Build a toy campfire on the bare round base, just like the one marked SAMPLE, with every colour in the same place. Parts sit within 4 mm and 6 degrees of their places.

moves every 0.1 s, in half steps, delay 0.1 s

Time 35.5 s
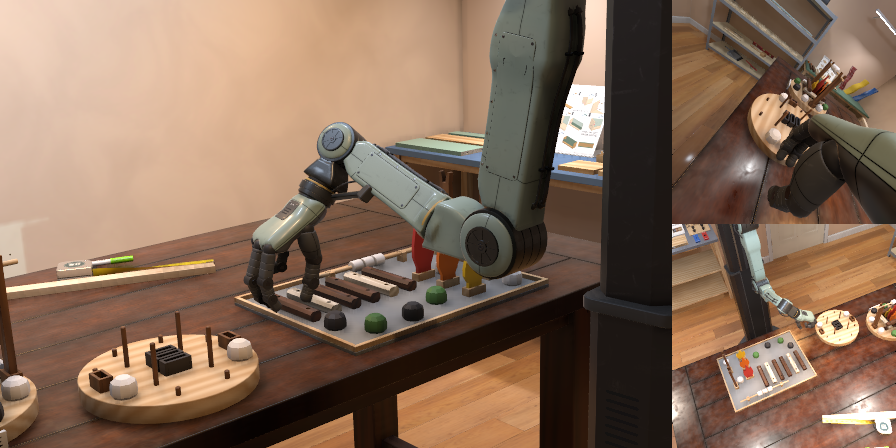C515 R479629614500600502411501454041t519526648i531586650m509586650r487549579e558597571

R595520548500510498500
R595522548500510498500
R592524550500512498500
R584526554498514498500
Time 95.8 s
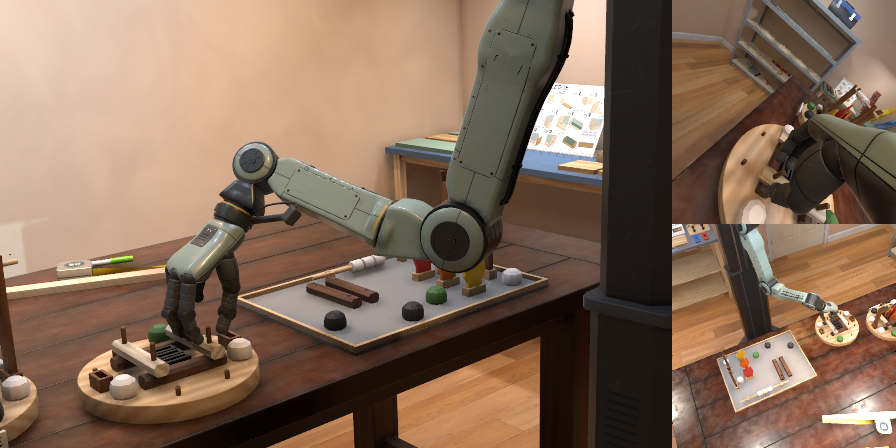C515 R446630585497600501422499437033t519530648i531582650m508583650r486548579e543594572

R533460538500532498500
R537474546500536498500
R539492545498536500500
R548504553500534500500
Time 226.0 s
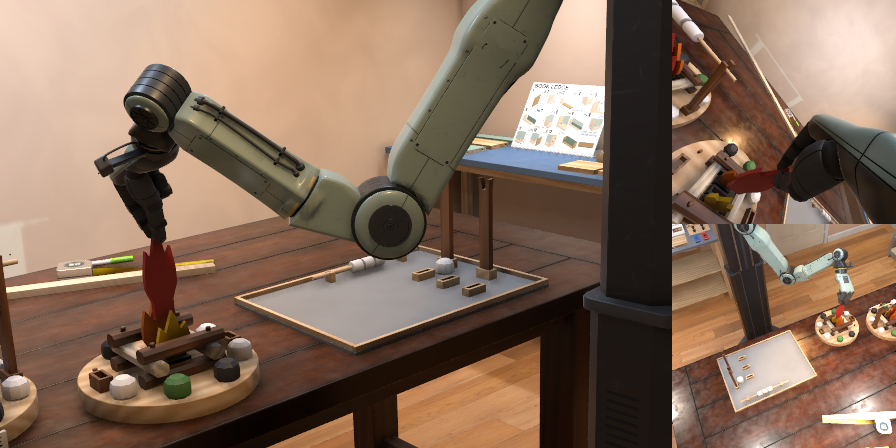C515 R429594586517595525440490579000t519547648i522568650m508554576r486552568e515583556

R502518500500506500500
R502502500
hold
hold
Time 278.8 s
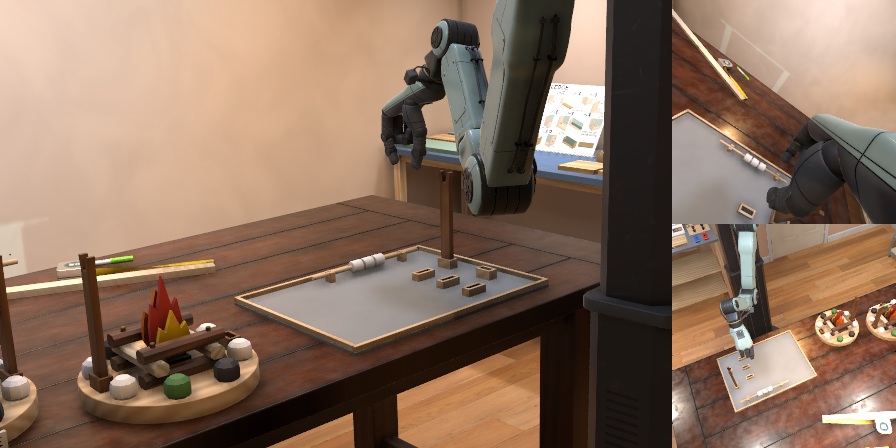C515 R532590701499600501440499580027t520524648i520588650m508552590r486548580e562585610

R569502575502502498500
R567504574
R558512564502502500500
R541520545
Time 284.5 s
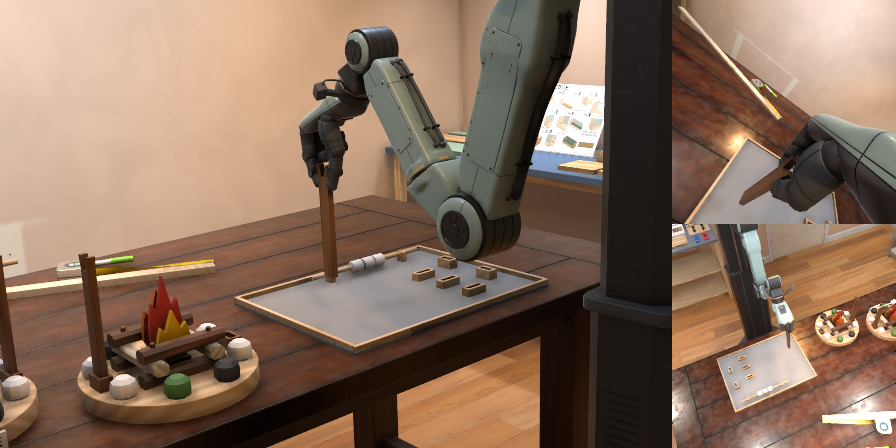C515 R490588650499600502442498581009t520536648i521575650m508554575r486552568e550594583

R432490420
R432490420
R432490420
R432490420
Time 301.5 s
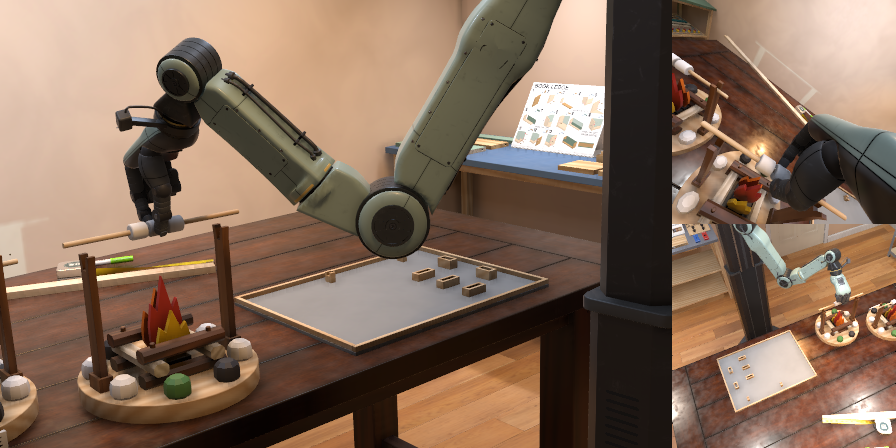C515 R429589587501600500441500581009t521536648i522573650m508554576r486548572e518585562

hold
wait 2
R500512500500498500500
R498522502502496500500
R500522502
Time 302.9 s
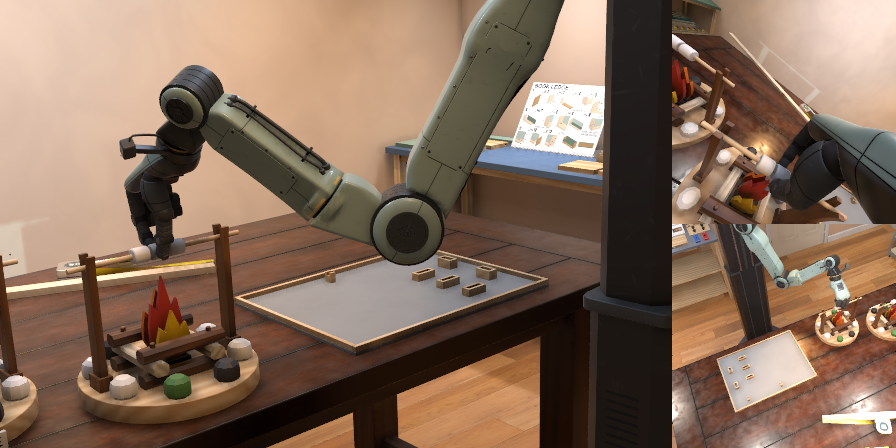C515 R429598587501600501439500579009t521536648i522573650m508554576r486548573e523587562

R500500500
Rt502512497i502488496r500499501
Rt500504499i500496499
Rt500499500i500501500r500501500
Rr500501499
Rt500499500
Ri500501500
Rt500497500i499503500
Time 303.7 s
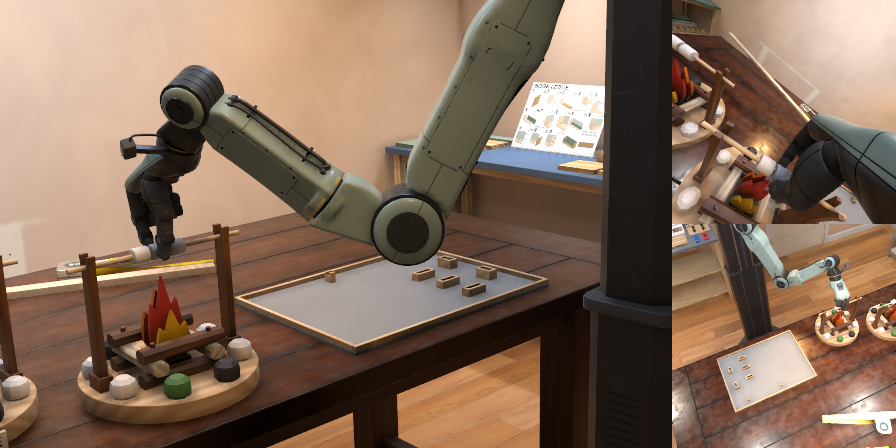C515 R429598587501600501439500579012t520534648i521575650m508554576r486548573e523587562

Rt500493500i499508500m500499503r500500502
Rt500490500i499511500m500497505r500500505
Rt499492500i499510500m500498509r500500505
Ri499506500m500500507r500500504
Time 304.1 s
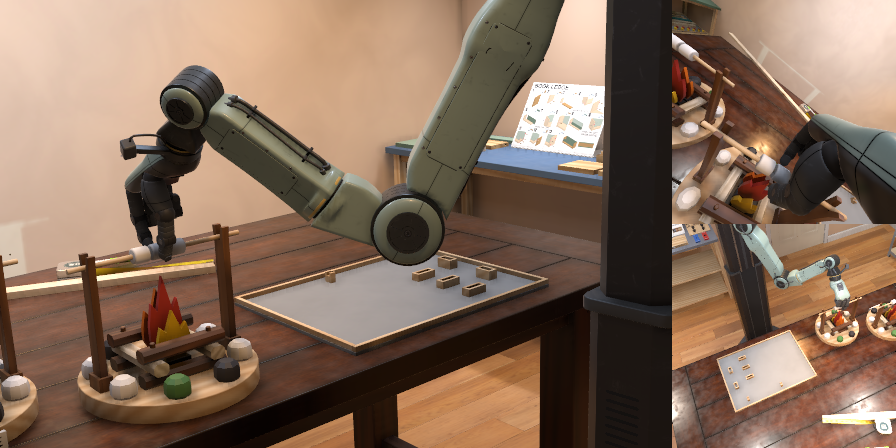C515 R429598587501600501439500579022t520527649i520583650m508552579r486548575e523587562

Rm499501507
Rr500500502
hold
R500498500m500501501
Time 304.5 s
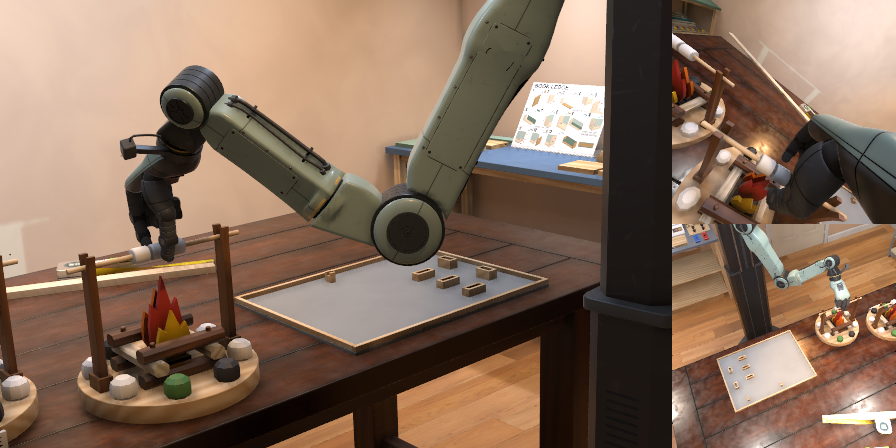C515 R429598587501600501439500579029t519523649i520589650m508552588r486548579e523587562

R500490500
R500482500
R500474500m500500501
R500464500
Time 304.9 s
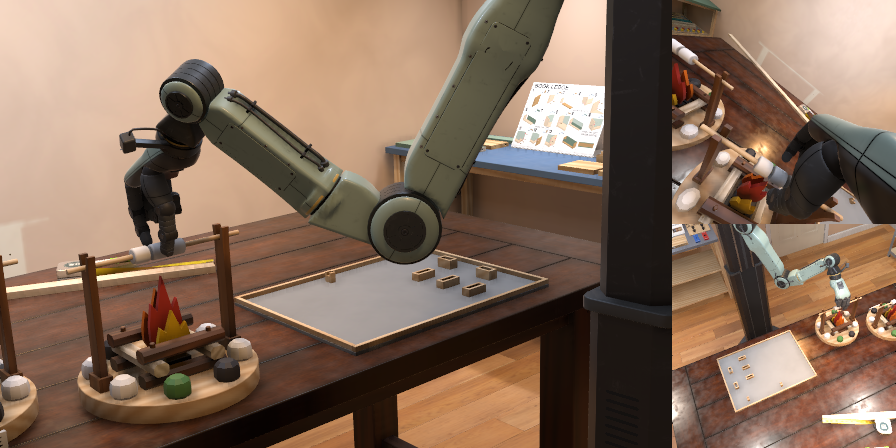C515 R429595587501600501439500579030t519523649i520590650m508553589r486548580e522587562

R500444500
R500426500
R500432500
R500448500
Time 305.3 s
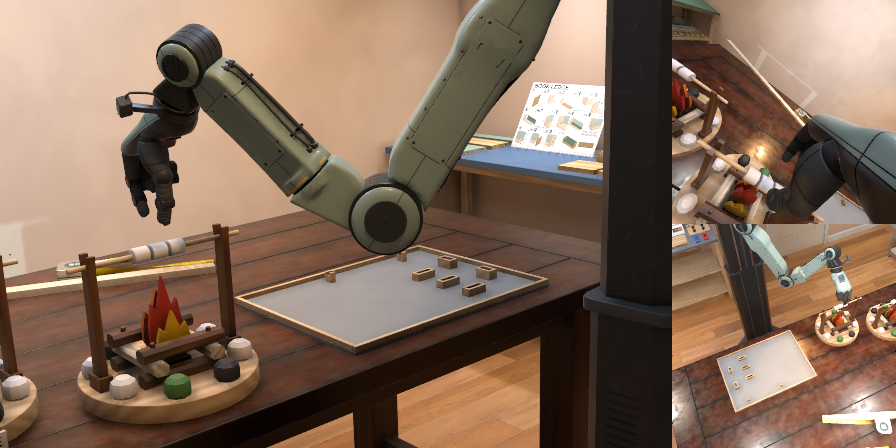C515 R429582587500600501439500579029t519523649i520590650m508552589r486548580e515583562

R500472500
R500490500
hold
hold
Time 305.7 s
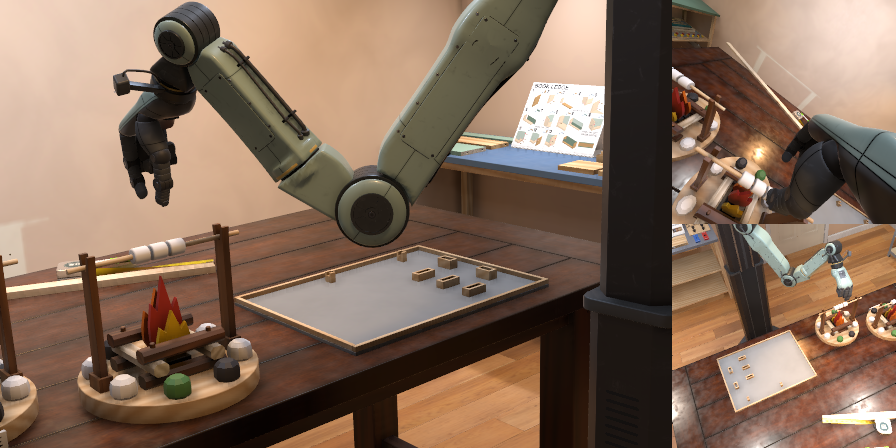C515 R429577587501600501439500579029t519523649i520590650m508552589r486548580e511580562

hold
hold
hold
hold
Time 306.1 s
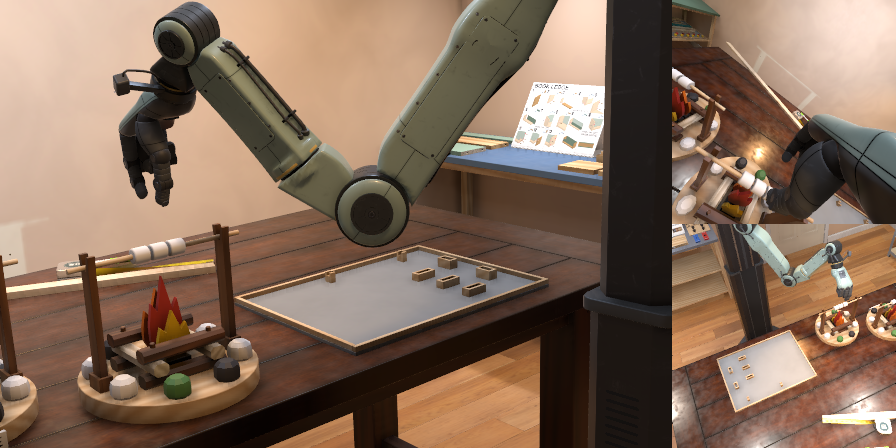C515 R429577587501600501439500579029t519523649i520590650m508552589r486548580e511580562

hold
hold
hold
hold
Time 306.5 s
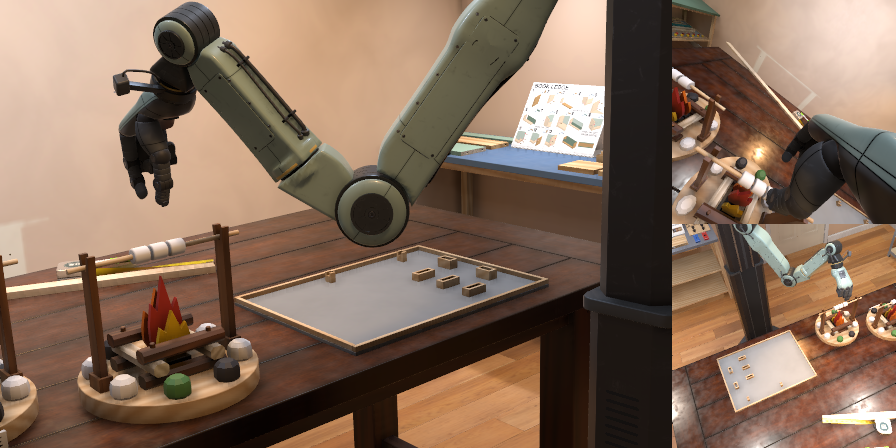C515 R429577587501600501439500579029t519523649i520590650m508552589r486548580e511580562

done
